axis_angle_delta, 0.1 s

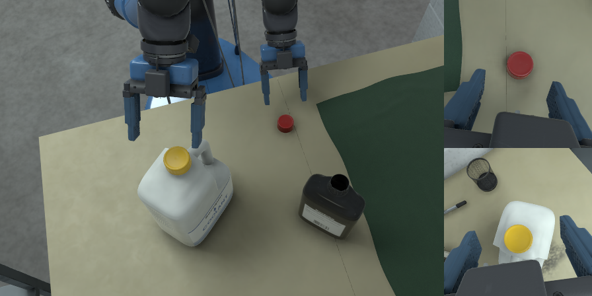R 672 -126 342, 60 -25 -76, -40 -92 -1, 94. L 497 140 61, 64 -11 -76, -17 -99 -1, 74. Camera 1040 -67 1006, -43 3 -90, 24 97 -8

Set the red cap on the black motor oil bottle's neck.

right position: 0.1 0.1 0.2; rotation: -0.37 -0.22 0.90 1.6
left position: -0.1 -0.1 -0.3; rotation: -0.29 -0.16 -0.94 0.6
